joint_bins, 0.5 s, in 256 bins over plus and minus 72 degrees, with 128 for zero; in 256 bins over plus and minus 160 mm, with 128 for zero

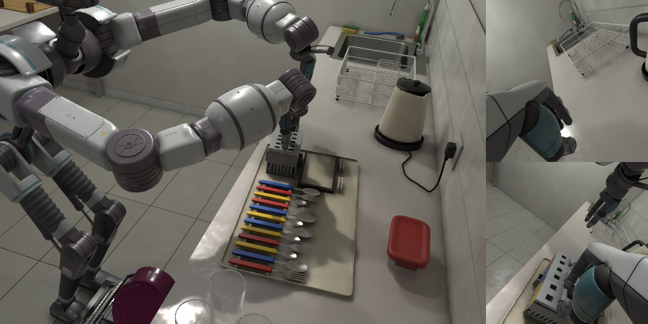R joints 114 19 -70 74 102 -75 -40, 809 103 1020, 2 0 -100, -4 100 0, 15, tips 21 32 153, 24 78 155, 9 56 80. L joints 141 47 -104 89 75 -115 128, 790 392 1075, 0 0 -100, 6 -100 0, 25, tips 21 -36 153, 30 -81 155, 5 -81 155. Torso joints 378. Base. Camera 1009 -1040 1699, -23 80 -56, 94 32 7

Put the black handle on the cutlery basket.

132 137 130 136 135 122 129 25 128 129 128 128 122 128 128 127 139 135 106 106 115 146 143 138 54 128 128 128 128 128 128 128 128 128 129 128 128 128
